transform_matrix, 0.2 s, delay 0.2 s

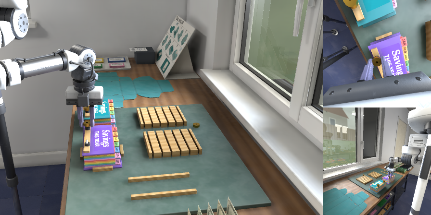R 474 -164 103, 0 0 -100, 99 -12 0, 23. Base. Camera 521 -1247 627, 17 90 -40, 98 -17 2
matrix: 0.120 0.993 0.001 0.474 0.993 -0.120 0.005 -0.164 0.005 0.000 -1.000 0.103; gripper: 0.023
base: 0.000 0.000 0.000

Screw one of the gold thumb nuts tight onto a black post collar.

matrix: 0.858 0.514 0.001 0.476 0.514 -0.858 0.002 -0.166 0.002 -0.001 -1.000 0.102; gripper: 0.000
